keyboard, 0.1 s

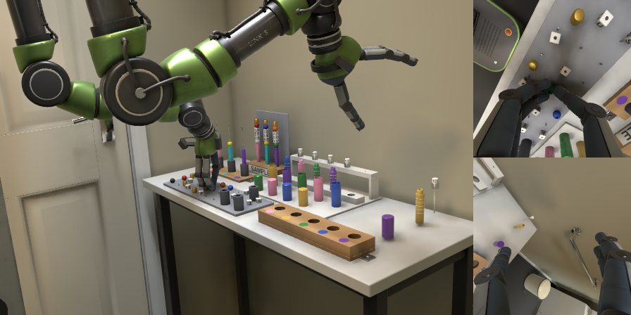R 267 116 927, 78 58 26, 61 -79 -5, 126, tips 0 -75 146, 12 74 147, -12 74 147. L -98 388 1308, 1 100 2, 43 -2 90, 4, tips 0 11 145, 12 -11 147, -12 -11 147. Base. Camera 416, -2 24 97, 100 7 0

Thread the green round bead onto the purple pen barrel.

L> x4
